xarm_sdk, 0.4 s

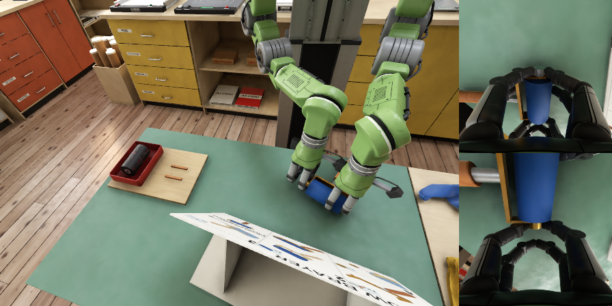R 452 -45 29, 9 -6 -99, 88 -46 11, 13, tips 19 -15 146, 18 15 146, -18 5 143, -18 -4 143. L 510 65 34, 0 0 -100, 84 -54 0, 13, tips 19 21 146, 18 -8 146, -18 -38 146, -18 35 146. Base. Camera 884 -123 603, -65 -20 -73, -21 97 -8
right.set_servo_cartesian([452.3, -45.3, 29.2, 173.6, 0.5, 62.1])
right.set_gripper_position(90)
right.move_thumb(18.7, -14.9, 145.9)
right.move_index(18.4, 14.5, 146.4)
right.move_middle(-18.4, 5.3, 142.5)
right.move_ring(-18.4, -4.1, 142.7)
left.set_servo_cartesian([510.2, 65.1, 34.4, 179.7, 0.1, 57.4])
left.set_gripper_position(88)
left.move_thumb(18.6, 20.9, 145.7)
left.move_index(18.4, -8.2, 145.7)
left.move_middle(-18.4, -38.5, 145.8)
left.move_ring(-18.4, 35.0, 145.9)
base.move(0.0, 0.0, 0.0)

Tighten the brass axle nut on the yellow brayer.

right.set_servo_cartesian([454.3, -45.4, 30.4, 184.2, -0.1, 62.1])
right.set_gripper_position(3)
right.move_thumb(18.5, 15.3, 128.8)
right.move_index(18.4, -29.3, 116.5)
right.move_middle(-18.4, -26.5, 119.6)
right.move_ring(-18.4, 28.0, 118.7)
left.set_servo_cartesian([510.4, 65.3, 32.9, 180.0, 0.0, 57.4])
left.set_gripper_position(2)
left.move_thumb(19.0, -7.1, 132.0)
left.move_index(17.4, 30.2, 118.0)
left.move_middle(-19.4, 5.5, 129.1)
left.move_ring(-19.4, -9.8, 127.1)
